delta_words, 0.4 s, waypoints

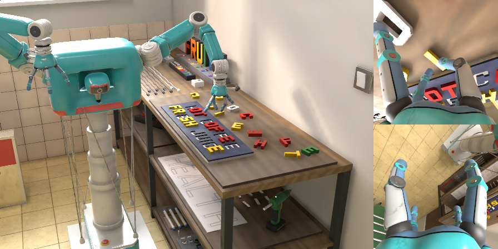R -538 521 1590, 0 100 0, 94 0 34, 126, tips 0 -73 123, 72 0 123, 0 72 123, -72 0 123. L 149 795 2018, 0 100 -1, 65 -1 -76, 20, tips 0 17 123, 95 0 110, 0 -16 123, -94 0 110. Base. Camera 844, -1 40 92, 100 2 0

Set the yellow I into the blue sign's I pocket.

R right 0 L right 1 down 19 near 1 cw 1 open 1t500500500i502500498m500500500r498500498 B500500500
